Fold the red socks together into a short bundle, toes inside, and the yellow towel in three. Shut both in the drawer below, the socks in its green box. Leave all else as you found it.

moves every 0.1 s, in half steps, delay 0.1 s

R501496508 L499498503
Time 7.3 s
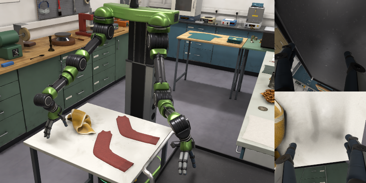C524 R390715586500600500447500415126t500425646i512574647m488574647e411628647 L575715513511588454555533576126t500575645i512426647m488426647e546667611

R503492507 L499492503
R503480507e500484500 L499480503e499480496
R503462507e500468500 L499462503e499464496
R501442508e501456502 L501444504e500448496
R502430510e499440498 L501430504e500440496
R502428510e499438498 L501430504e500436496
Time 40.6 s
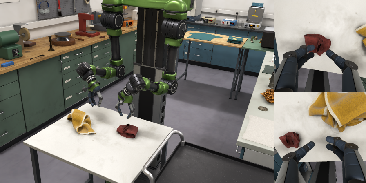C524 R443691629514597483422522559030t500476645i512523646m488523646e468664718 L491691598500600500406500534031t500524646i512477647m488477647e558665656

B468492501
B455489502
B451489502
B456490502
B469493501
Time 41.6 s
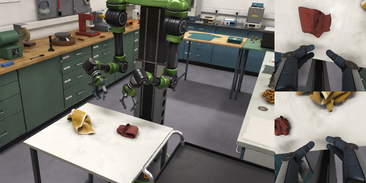C524 R446691654514598484422521558030t500476645i512523646m488523646e470664744 L494692624500600501406499533031t500524646i512477647m488477647e561665683

B485445499
B485445499
B487452499
B491465499
B496480500
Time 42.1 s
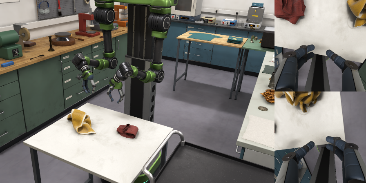C524 R423691677515597482422523558030t500476645i512523646m488523646e450664763 L471690646501600499406501534031t500524646i512477647m488477647e541665701

hold
hold
hold
L500498506
hold
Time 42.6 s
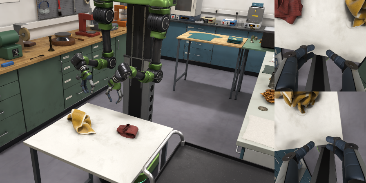C524 R423691676514598483422522558030t500476645i512523646m488523646e446664766 L470691646500600500406500534031t500524646i512477647m488477647e537665704

hold
hold
hold
hold
R504498501
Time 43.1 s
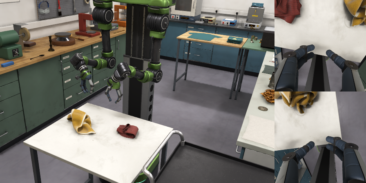C524 R421691677515597483422522559030t500476645i512523646m488523646e446664766 L469691647500600500406500534031t500524646i512477647m488477647e536665704

hold
hold
hold
R502500493496492507500t500497500i500502500m500502500 L496500493500496500500t500502500i500498500m500498500
R505502482492480517500 L491502482500492500500
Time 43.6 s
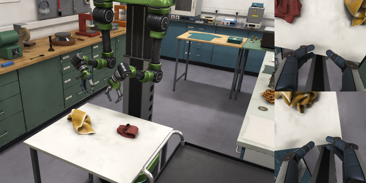C524 R422691677514597483422522558030t500476645i512523646m488523646e446664766 L469691647500600500406500534031t500524646i512477647m488477647e537665704

R508502471488464530500 L482504466500486500500i500498500
R510502462482452540500 L475504453500480500500
R511502456477442550500 L467506443500474500500
R512502453473436553500 L463508435498472501500
R513502451474430555500 L460508430498470501500
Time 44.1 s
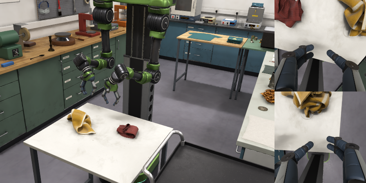C524 R423691670497596474406506532035t500473645i512525646m488525646e444664765 L465692638500600500402500522034t500526646i512475647m488475647e533664699

R513502449476428554500 L459508426498468501500
R512502447478426554500 L458508422500466500500
R514504444480426553500 L458510422500466500500
R513504442480426553500 L458512422498466501500
R513504442481424553500 L456514425498468501500
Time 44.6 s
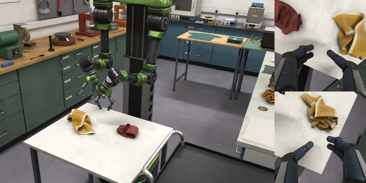C524 R424692659480586452406470485035t500473645i512525646m488525646e441664763 L456694623501600501400501500034t500526646i512475647m488475647e525662689

R511504441485422552500 L457522429498470501500
R508506440490422553500 L456532431498474501500
R502516439495422551500 L457542435498478501500
R496522439500422552500 L459550441498480501500
R489530445505424548500 L463554448498484501500
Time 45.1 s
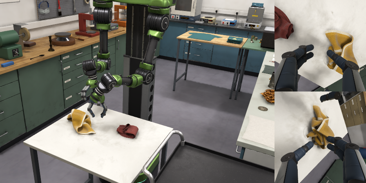C524 R426694646482574435442438446035t500473645i512525646m488525646e439665756 L447700608501600500402501481034t500526646i512475647m488475647e517659680

R484532450508430543500 L469554457499488502500
R484528463512442534500 L476546467499492502500
R487522475511456526500 L483534478498494501500
R492512486507474517500 L490520488
hold
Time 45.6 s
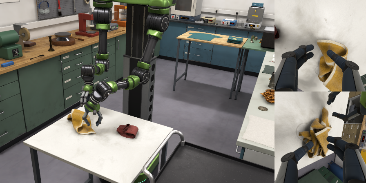C524 R423700637491574433487433427035t500473645i512525646m488525646e437664746 L441710600500600500404500473034t500526646i512475647m488475647e512656673

L498502501
hold
R501500502500500500500
hold
R500504494506500498500 L501504502
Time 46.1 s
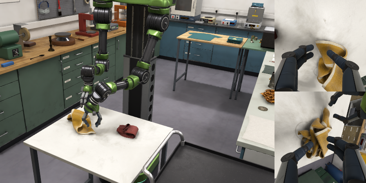C524 R423700636492574433491433426035t500473645i512525646m488525646e437664744 L441711600501600500404501473034t500526646i512475647m488475647e512655673

R497508480516500498500 L500516506
R496516472524500497500 L498526509
R494524472526500497500 L498534509
R497532482524500497500 L498536507
R499536490520500497500 L500536506
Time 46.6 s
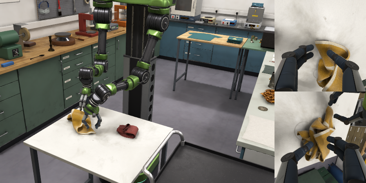C524 R422703632493582443490442419035t500473645i512525646m488525646e436663736 L440715601501600500404501473034t500526646i512475647m488475647e512655673

R501536496518500497500 L500534506
R501534498516500498500 L499532504
R500528500512500499500 L501524504
L501514502
R501508502
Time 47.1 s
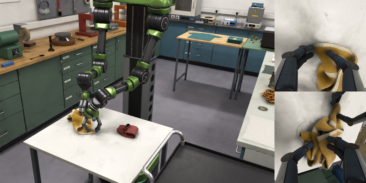C524 R422710631494588453489452413035t500473645i512525646m488525646e435661728 L440721601500600500404500473034t500526645i512475647m488475647e511655673

hold
Lt500502501
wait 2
Lt500503501
Rt500504500i500496500m500495500 L501506502t500496501i500505500m500506500
L498504501t500496500
R501500502498500501500t500504500m500495500 L498506501t500495500i500505500m500506500
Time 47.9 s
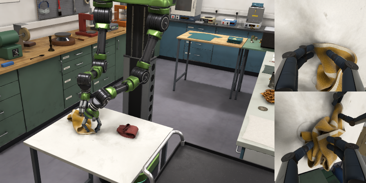C524 R422711631494588453489453412031t500475645i512524646m488523647e435660727 L440721601500600499404500473030t500524646i512477647m488477647e511655673

Rt500504500i500496500m500495500 L498506501t500495500i500506500m500506500
R501500504496500501500t500504500i500496500m500495500 L498504501t500495500i500505500m500506500
Rt500504500i500496500m500495500 L496504501i500506500m500506500
R501498504496500501500t500504500i500496500m500495500 Lt500496501i500506500m500506500
Rt500504500i500496500m500495500 L496504501t500496501i500506500m500506500
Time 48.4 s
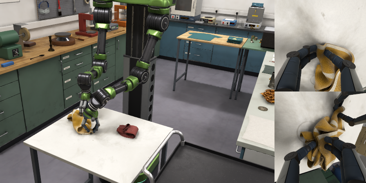C524 R422711632494587452489451413020t500481645i512518646m488517647e435661728 L439721601500600499404500473015t500518645i512485647m488486647e510655672

R501498502496500501500t500504500i500496500m500494499 L496504501t500496500i500506499m500506499
Rt500504500i500496500m500494499 L496506501t500495500i500506500m500507499
R501500502496500501500t500505500i500496500m500494499 L496506501t500495500i500506500m500507499
Rt500505500i500496500m500495500 L496504501t500501500i500505500m500507499
R501500502496500499500t500505500i500496500m500495500 Lt500501500i500507499m500503499
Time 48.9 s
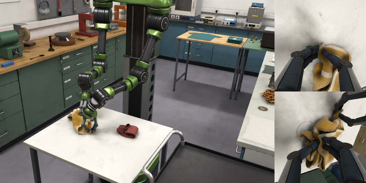C524 R422711632494586450490449414009t500486646i512513646m488512647e435661730 L437721600500600499404500473005t500513646i512491648m488490648e509654671

Rt500506499i500495500m500494499 L496504501i500508499
R501500502t500506500i500495500m500492499 Li500507499
R501500502498500501500t500502500i500494500m500494499 Lt500490496i500509496m500510496
Rt500502499i500493499m500496498 Lt500480491i500516491m500518492
Ri500492499m500497498 L501504502t500473485i500522487m500524488
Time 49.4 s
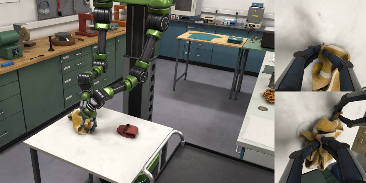C524 R422711632494585448490448415006t500487647i512509648m488511649e435661731 L436721600500600500404500473003t500514645i512495647m488492647e509653671

Ri500492499
Rt500508497i500494497m500492497 Li500520488
Rt500519491i500487493m500484493
Rt500523488i500484491m500481491
Rt500516492i500490494m500487494 Li500520489
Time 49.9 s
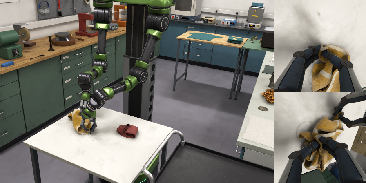C524 R422711632494585448490448415003t500488646i512506647m488510648e435661731 L436722600500600500404500473000t500512644i512496646m488496646e508653671

Rt500504497i500502498m500498497
Rt500496499i500509499m500505499
Rt500494500i500510500m500506499
Rt500494500i500509500m500506499
Ri500504501m500504500
Rt500499500i500501500m500501500
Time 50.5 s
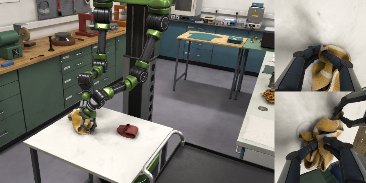C524 R422711632494585448490448415016t500483645i512516646m488516646e435661731 L436722600500600500404500473000t500512644i512496646m488496646e508653671

hold
Rt500504499i500496499m500497499
Rt500508497i500494498m500494498
R502492499496500501500t500509497i500493498m500493498
R499486498490500501500t500506498m500495499
R499482496486500502500t500502500i500498500m500498500
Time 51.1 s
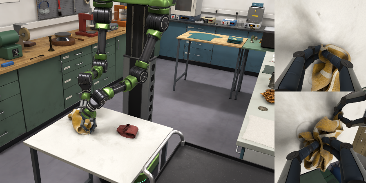C524 R422711632493585447490447416007t500488643i512512645m488513645e435661731 L436722600500600500404500473000t500512644i512496646m488496646e508653671

R499480498482500503500t500500501i500500501m500499500
R501478496482500503500t500499501m500499500
R501482496482500503500t500499501
R501486496
R499492498492500500500t500499501i500501500m500500501
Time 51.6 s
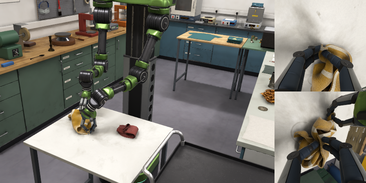C524 R421707630492578438491438422009t500487644i512512646m488514646e436663736 L436722600500600500404500473000t500512644i512496646m488496646e508653671

hold
R501498502
hold
Rt500497500i500503500m500503500
hold
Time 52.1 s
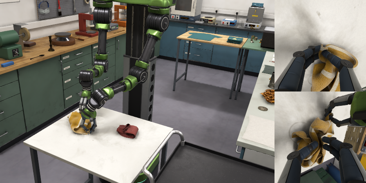C524 R421706630492577436491436424011t500486645i512513646m488514647e436663737 L436722600500600500404500473000t500512644i512496646m488496646e508653671

Rt500497500
Rm500501500
Ri500501500
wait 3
R500494500502500499500t500493500i500507500m500507500
R501488498t500491500i500509500m500509500
R501484496504500499500
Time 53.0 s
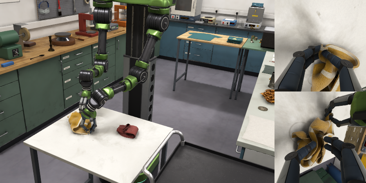C524 R421706630492577437491436424023t500479645i512519646m488520647e436663737 L436722600500600500404500473000t500512644i512496646m488496646e508653671

R500482494504500501500
R498482494506500500500
R498480494
R498480494506500498500
R501482496
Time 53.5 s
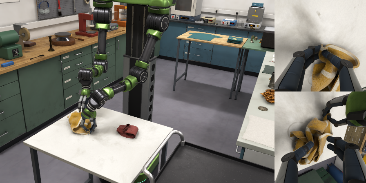C524 R421703629492579439491439422035t500474645i512525646m488525647e436662734 L436722600500600500404500473000t500512644i512496646m488496646e508653671

R500482494504500499500
R501482496504500501500
hold
hold
hold
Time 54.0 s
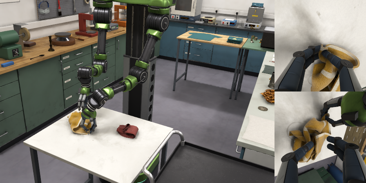C524 R421700628493581442490441420035t500474645i512525646m488525647e435661730 L436722600500600500404500473000t500512644i512496646m488496646e508653671

hold
R496502493506500498500
R492506486510500497500
R488510480514500498500
R489514482514500498500
R492518488512500499500
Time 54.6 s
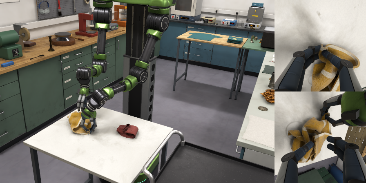C524 R420701626493583445490445417035t500474645i512525646m488525647e435660726 L436722600500600500404500473000t500512644i512496646m488496646e508653671

R496522495
R500524500508500500500
R501524504
R502524506506500500500
R502522506506500498500
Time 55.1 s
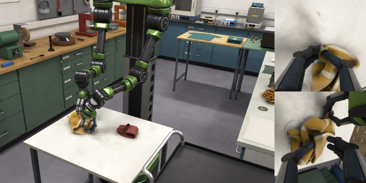C524 R419705624494587451490451414035t500474645i512525646m488525647e434658722 L436722600500600500404500473000t500512644i512496646m488496646e508653671

hold
hold
R501502502
hold
hold
hold
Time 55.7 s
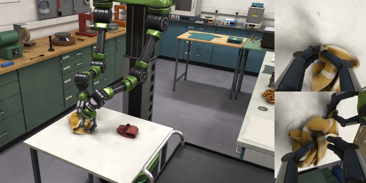C524 R419708625495588453489453412035t500474645i512525646m488525647e434658721 L436722600500600500404500473000t500512644i512496646m488496646e508653671

R500500500t500505500i500495500m500495500
R499502498498500501500
R501502496t500505500m500495500
R500504494t500505500i500495500m500495500
R501504496496500501500t500505500m500495500
Rt500505500i500496500m500495500
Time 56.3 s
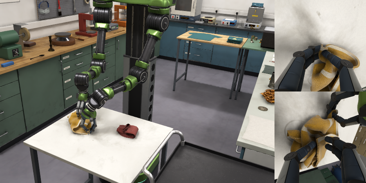C524 R419709624494588453489452413022t500480645i512519646m488519647e434658721 L436722600500600500404500473000t500512644i512496646m488496646e508653671

R501502502496500501500t500505500i500495500m500495500
R501500504t500505500m500495500
R502500506496500501500t500505500i500495500m500495500
R502500508t500505500i500495500m500494500
R502500508496500501500t500505500i500495500m500494500
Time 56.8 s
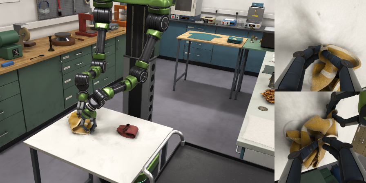C524 R419709624494587450490450414007t500488645i512513646m488512647e434658722 L436722600500600500404500473000t500512644i512496646m488496646e508653671

R502500508t500505500i500495500m500494500
R500500508496500499500t500505500i500495500m500494499
R500500508t500505500i500495500m500493499
Rt500506500i500494500m500493499
Rt500502499i500493499m500492499
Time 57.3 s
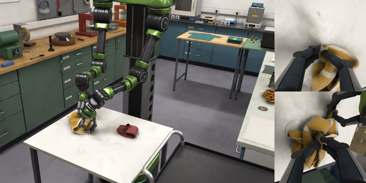C524 R419710625494585448490448415000t500492647i512508648m488508648e434659724 L436722600500600500404500473000t500512644i512496646m488496646e508653671

Rt500504498i500495499m500495498
Rt500515493i500489495m500487494
Rt500526486i500482490m500480489
Rt500532480i500477486m500475485
Ri500477487m500475486
Rt500530481
hold
R498492499498506501500 L504492499
R492480494495518497500 L506478492500504500500
R483460490488536493500 L508452485498510501500
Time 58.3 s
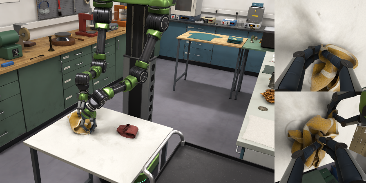C524 R419709626494585448489448415000t500493646i512505647m488505648e434660725 L436721600500600500404500473000t500512644i512496646m488496646e508653671

R472436489482554488500 L509424481495518504500
R462414492477570484500 L509400479493524504500
R456398491476580480500 L509384479491528505500
R453392488478586473500 L508376477489532505500
R452388484479588469500 L508372475488534503500
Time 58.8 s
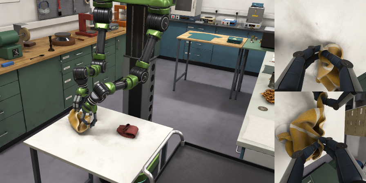C524 R413697623480580443456441432000t500493646i512504647m488505648e433660726 L438707596498600496401498484000t500512644i512496646m488497646e510653670

R450384478484588465500 L508370475488536501500
R451382474487586460500t500529482 L505370474487536499500
R452380470490584457500 L505370474487538499500
R452380468495584454500 L503370474489538499500
R453378465501582450500 L502370477489540499500
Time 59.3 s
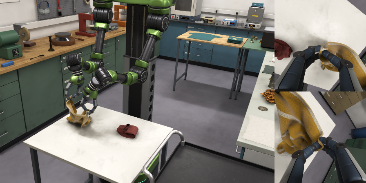C524 R403674618467581451415453479000t500494646i512504647m488505647e428656718 L439682591495599488400496509000t500512644i512496646m488497646e508650664

R452378463508580446500 L502370477489540497500
R457384466510572447500 L503376481487538497500
R464394475513560451500 L502390485487534497500
R474406482512548459500 L502406491487528499500
R482414488507538467500 L501418496488520501500
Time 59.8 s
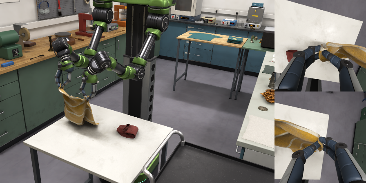C524 R394651611477593471405485527000t500494646i512504647m488504647e417644700 L439657586492598482406499535000t500512644i512496646m488497646e503642654

R488422493500528479500 L501426498488514503500
R492426494493516490500 L501434498487508506500
R495436495489508497500 L502442499487506506500
R497444497490504501500 L502452499489502505500
R499456498490504503500 L501462502491502505500
